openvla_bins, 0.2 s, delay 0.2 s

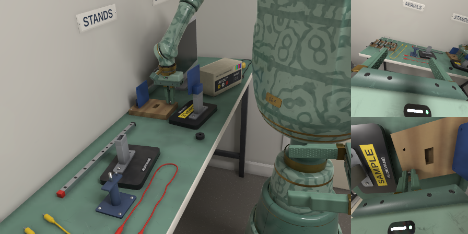R -20 -69 1245, 8 88 47, -92 -12 37, 10. L 188 86 471, -93 1 37, 32 -45 83, 110. Base. Camera 567, -7 -88 -47

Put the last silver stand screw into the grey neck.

125 124 121 127 128 128 0 128 128 128 128 128 128 255 128 128 128
